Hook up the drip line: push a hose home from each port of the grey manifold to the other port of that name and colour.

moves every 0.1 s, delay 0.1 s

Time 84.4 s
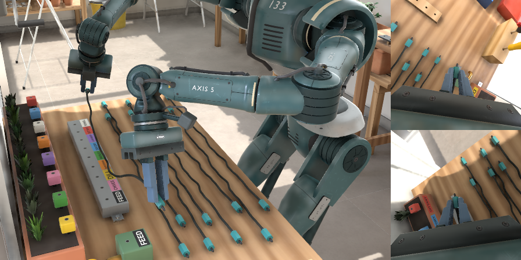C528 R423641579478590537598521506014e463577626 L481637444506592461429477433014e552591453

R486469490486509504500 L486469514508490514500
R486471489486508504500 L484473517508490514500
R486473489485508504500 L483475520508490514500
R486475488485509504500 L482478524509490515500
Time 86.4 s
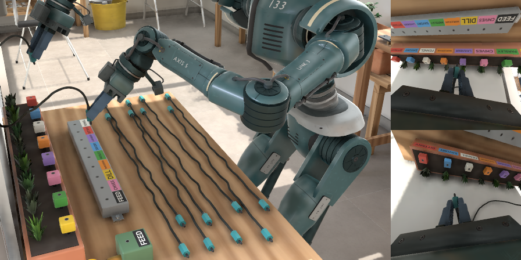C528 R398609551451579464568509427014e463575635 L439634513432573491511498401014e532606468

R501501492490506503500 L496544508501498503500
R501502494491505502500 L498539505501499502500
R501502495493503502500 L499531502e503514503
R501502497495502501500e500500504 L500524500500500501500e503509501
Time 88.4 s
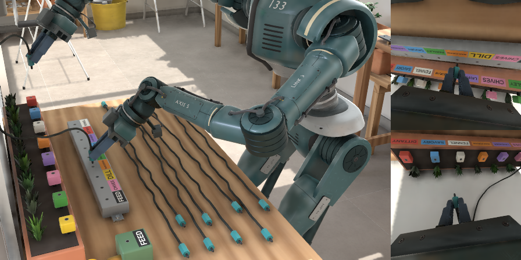C528 R399611548444571457561500421014e463577638 L438660516430571491514501401014e533620472

L501511500
L501508499500500499500
hold
hold
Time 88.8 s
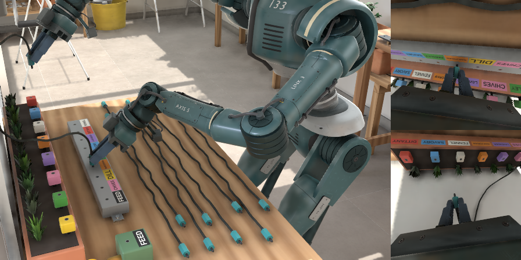C528 R399610548444571457561500421014e463577638 L438662516430571491513501401014e534621472

L501514499500500497500
L502521499500499496500
L503528499501499494500
L504535498501499492500
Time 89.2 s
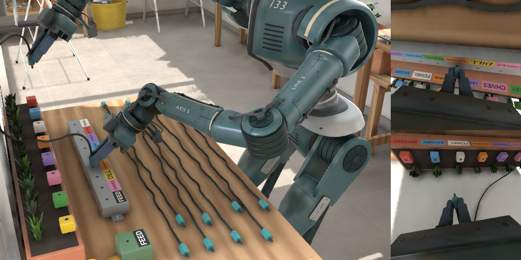C528 R399610548444571457561501421014e463577638 L438663516430570491514501401014e534622473

L504534498e498505505
L504530498
R497503498 L503520499500500495500
L501509500500500498500
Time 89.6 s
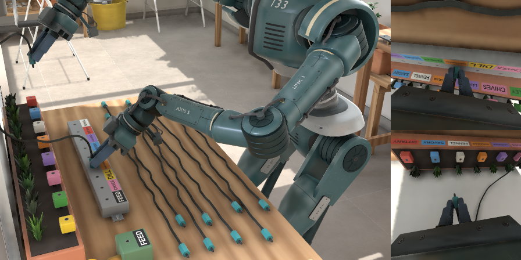C528 R399610548443570457561501421014e463577638 L438664516430571491514502401014e534621473

L500503500500501499500
L500499500
L500498500
L500498500499500500500
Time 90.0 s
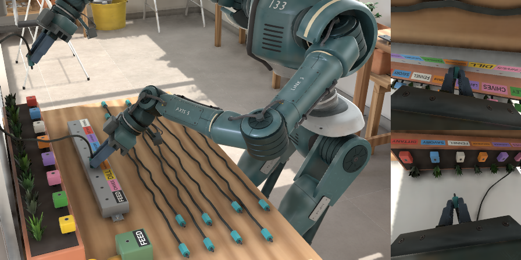C528 R399611548444571457561500421014e463577638 L438664516430571492513502401014e534622472

hold
hold
L500498500500500500510
hold
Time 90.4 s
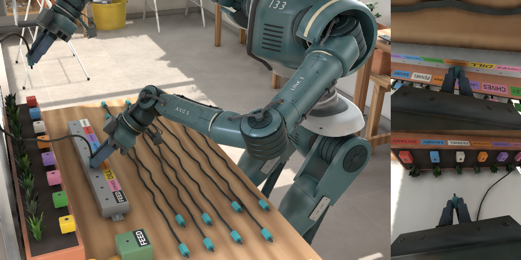C528 R399610548444571457561500421014e463576638 L438664516430571491513501401014e534621472

hold
hold
L502500500
L511492499
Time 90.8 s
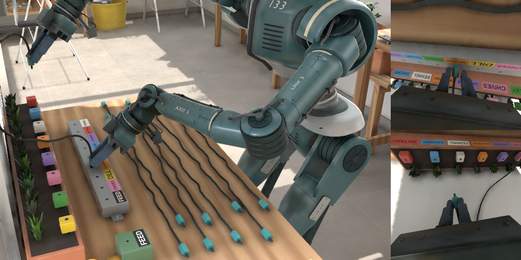C528 R399610548444571457561500421014e463576638 L438663516430571491513501401024e534621472

R501500498 L521482497
R505499487 L531475492e519487478
R511498473 L537472487
R516499461 L539472481
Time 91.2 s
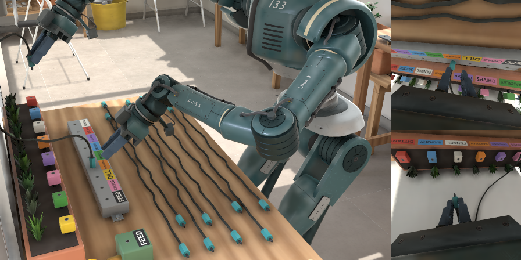C528 R401610543444571457561500421014e463576634 L449654513430571491513501401024e541617464

R518500454 L540474478
R519506451 L539476476
R518512454e505502458 L537478475
R514526466e504508470 L533480476500500500500
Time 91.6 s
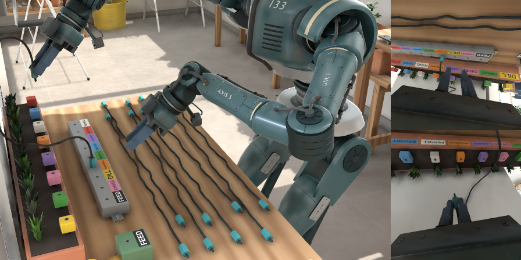C528 R408613523444571457561501421014e464577617 L466644503430571491513501401024e556611454

R508537481e501515484 L528483479
R502541493499500500500e499518495 L521488484
R500537498 L516490487
R500531500 L512494490
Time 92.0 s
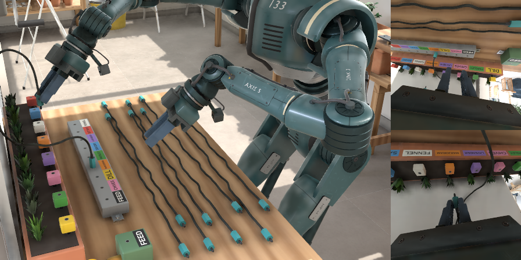C528 R410628518444571457561500420014e464583613 L475638496430571491513501401024e569605450

R500524500 L509495494
R500517500 L504498497
R500511500
R500506500
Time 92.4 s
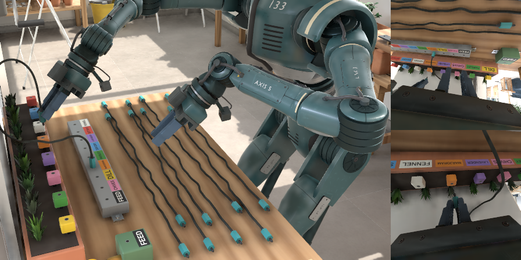C528 R410635518444571457561500421014e464587612 L478637494430571491513501401024e572604449

hold
hold
hold
R497506500
R495513500501500499500
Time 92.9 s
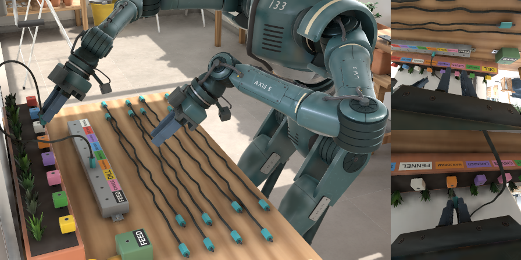C528 R410637518444571457561500421014e464588612 L477637494430571491513501401024e572604449

R496517500
R498515500
R499513500
R500512500500500499500
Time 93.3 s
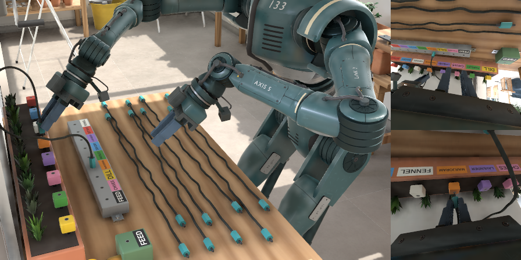C528 R409643518444571457561500421014e464592611 L477637494430571491513501401024e572604449

R500509501
hold
L500501500
R500505501
R500506501
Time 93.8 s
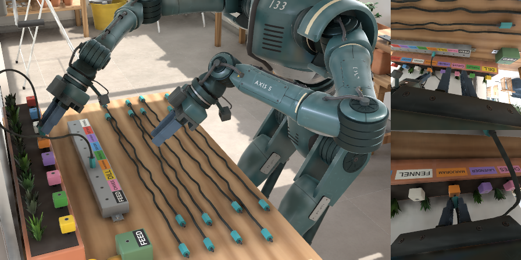C528 R408644518444571457561500421014e464592611 L478637494430571491513501401024e572604449

R501511501502501498500
R501518502502501497500
R502526502503501496500e502508493
R502532503504500495500e503508494
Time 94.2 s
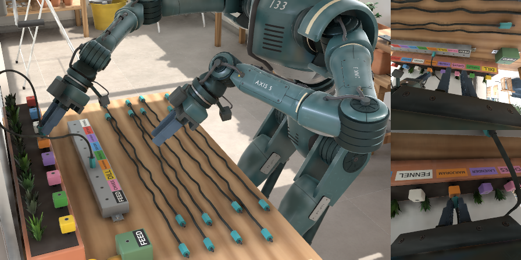C528 R408645518444571457560499420014e465593610 L478637495430571491513501401024e572604449

R502529503504500495500e502510494
R502527503e502511497
R501518502503500496500e501506499
R501507501502500498500e500500500
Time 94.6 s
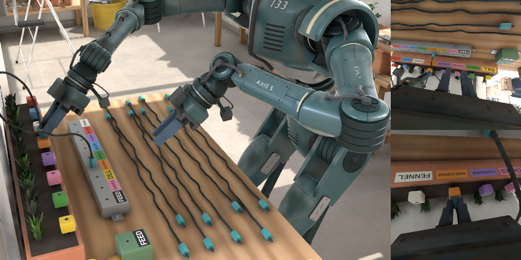C528 R409646518444571457560500420014e465593610 L478637495430571491513501401024e572604449

R500502501501500499500e500497502
R500498501
R500497501
R500497500500500500500
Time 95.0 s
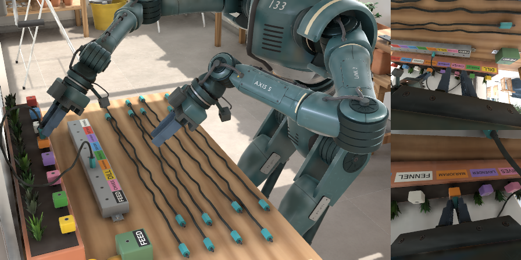C528 R408646518444571458560500420014e464592610 L477637494430571491513501401024e572604449

hold
hold
hold
hold
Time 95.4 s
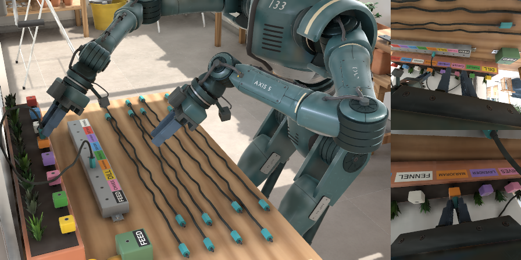C528 R408646518444572458560500420014e464592610 L477637494430571491513501401024e572604449

R500497501500500500510
hold
R501500501
hold
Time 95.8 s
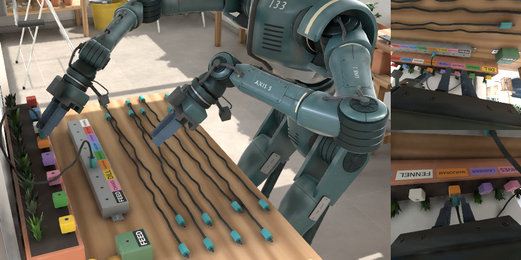C528 R408644518444571457561500420024e464592610 L478637494430571491513501401024e572604449

R502500501
R509490507 L501500497498502497500
R517478513 L502501495496505493500
R525469520501499500500 L503501493494508489500
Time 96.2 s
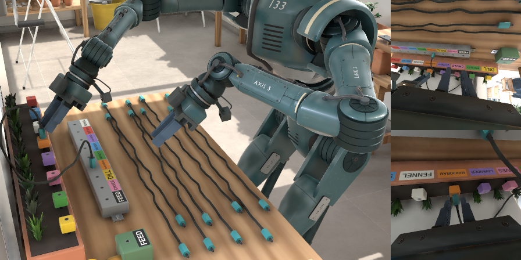C528 R412640521444571458560500420024e463589615 L478637493433574492510498401024e572603449

R529466524503498500500 L504502491493509487500
R527474525508495498500e499475525 L504503490493509487500
R523484525513492496500e501477517 L504503490492509487500
R518494524516490495500 L504503490492510486500
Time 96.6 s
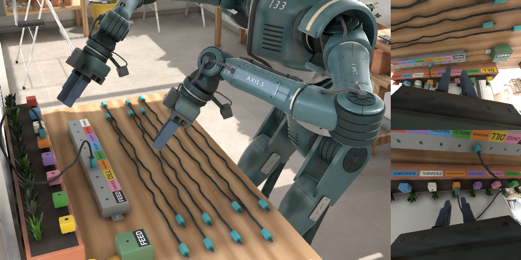C528 R423629531449577461566506425024e463579625 L480638489446584491495487401024e569601449

R516497522517490495500 L504503490492510486500e489492501
R514499520517490495500 L505504489492509487500e490491501
R513500519517490495500 L505504488492509487500
R512501520517490495500 L504505489492509487500
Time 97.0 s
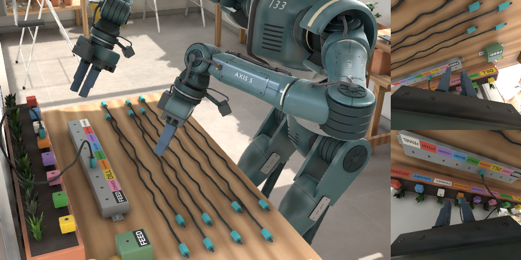C528 R429629540459587474577518438024e463575627 L482640485462592487478478405024e564597450

R512501520517490496500 L504505489492509486500
R512501520517490496500 L505505489492509486500
R511502519517490495500 L505505488492509487500
R510503519517490495500 L505506488493510487500
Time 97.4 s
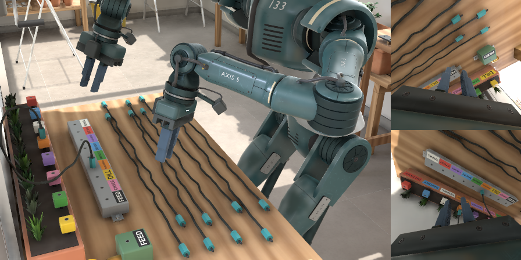C528 R434629548468594491586525456024e464572626 L483642480478596480461473412024e559596451

R509504519516490496500 L504506487493509487500
R508506520516490496500 L504507487492509487500
R507507520516490495500 L504507487492509487500
R507509520516490495500e501497493 L505508487492510486500
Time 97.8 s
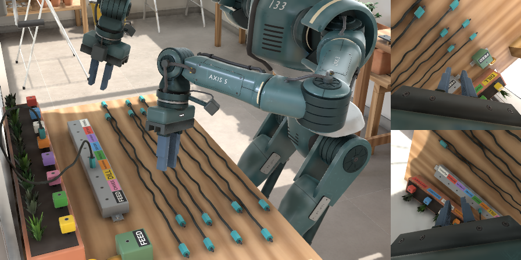C528 R438631556474596509593527476024e464571625 L485645475493596472444473422024e554596452

R506511520516490496500 L505508487492509487500
R505514521517490496500 L505509487492509487500
R504516521517490496500 L504510487492509487500
R503518521517490496500 L503511486492510486500
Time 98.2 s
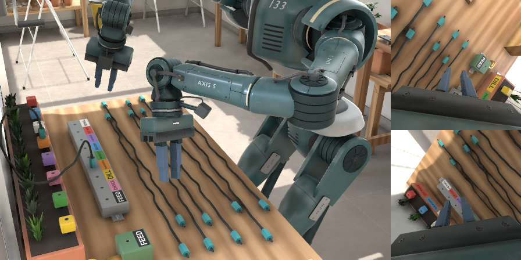C528 R440637565477593528597525496024e464572622 L487648469507592461429477433024e549596454

R502519521516490496500 L504512486492510486500
R501522522516490495500 L504513485492510487500
R500525523517490495500 L504515486492509487500e490496505
R499526522516490496500 L504516486492509487500e488493506
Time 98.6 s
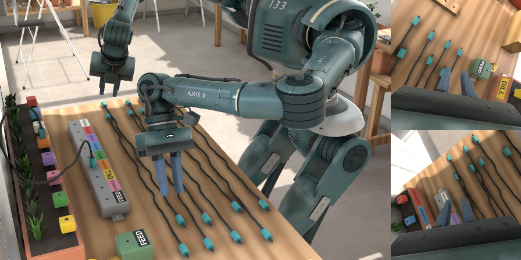C528 R440645574478586545597517516024e464576619 L489654463518584449417486446024e545596457

R498528521516490496500 L503515486492509488500e489497506
R497528520515491497500 L503515487493508489500
R496526517513492497500 L502515488495507491500
R497523514510494497500 L502513490496505493500
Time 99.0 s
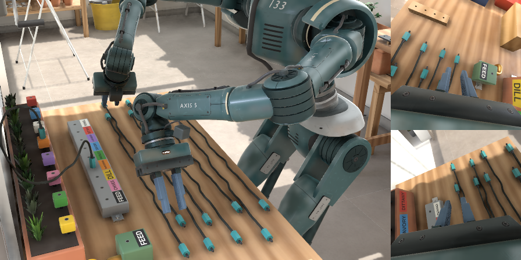C528 R439657582475576560595506531024e463582616 L490660457524575439410495458024e541596459

R497518512508495498500 L501510493496504494500
R498514509506496499500 L501508495497503496500
R498510505504497499500e501503496 L501506497498502497500
R499505502 L501503498
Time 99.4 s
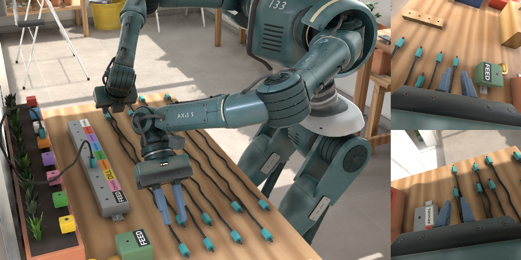C528 R438663586473571565593501537024e464586614 L490664455526571435407499462024e539598460

R500501501
R500500501500500500500
R500500500
R499501501 L500500499
R497504508 L503503492
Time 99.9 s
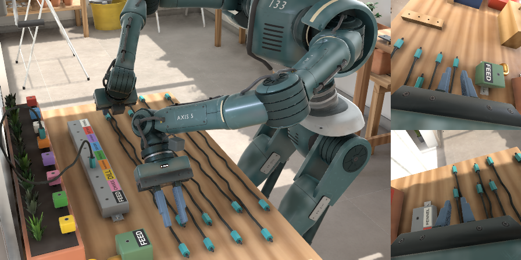C528 R438664587473571566593500538024e464586614 L490664455526571434407500462024e539598460

R494507515 L507507484500501500500
R493511518 L509512481
R493513518 L508515482
R494513514 L505515487501500500500
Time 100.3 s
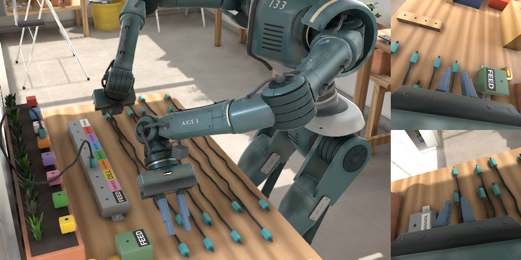C528 R436667593473571566593500537024e463588619 L493667449526571434407500463024e543599458

R496512509 L503514492
R498510504 L501510496
R499507501 L501507499
L500503500
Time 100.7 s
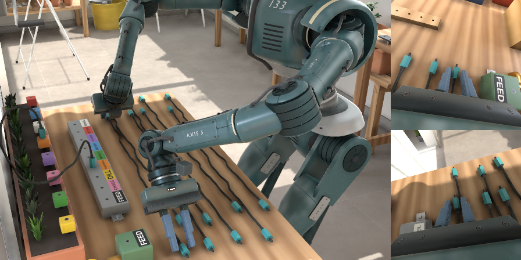C528 R435671596473571566593500537024e462590620 L494673446526571435407500463024e544601458

R500503500500500500500
hold
hold
R500503500500500500476 L500502500500500500476
hold
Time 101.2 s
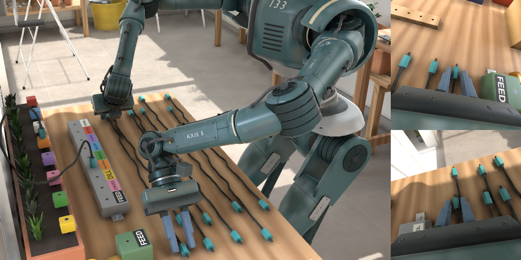C528 R435671596473570566593500537024e462590619 L494673446526571435407500463024e544601458

hold
hold
hold
hold
